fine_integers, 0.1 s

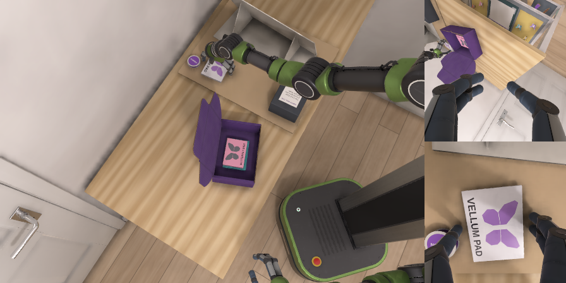R 427 -756 825, -11 -11 -99, -75 66 1, 116, tips 0 -67 146, 12 65 147, -12 67 146. L 534 56 1020, 25 -71 -66, 53 67 -52, 40, tips 0 29 146, 12 -28 146, -12 -28 146. Base. Camera 657 26 2144, -8 -32 -94, -97 26 0
42736,-75559,82453,12382,-27289,858,11557,0,-6678,14563,1152,6516,14701,-1151,6662,14639,53367,5638,101988,5784,24495,-9533,3967,0,2904,14554,1152,-2778,14647,-1151,-2769,14637,0,0,0

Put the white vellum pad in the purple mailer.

42703,-75513,82299,12383,-27299,903,11075,0,-6282,14560,1151,6178,14697,-1151,6114,14640,53385,5611,101993,5787,24492,-9530,4031,0,2946,14534,1152,-2721,14638,-1151,-2790,14638,3,12,1
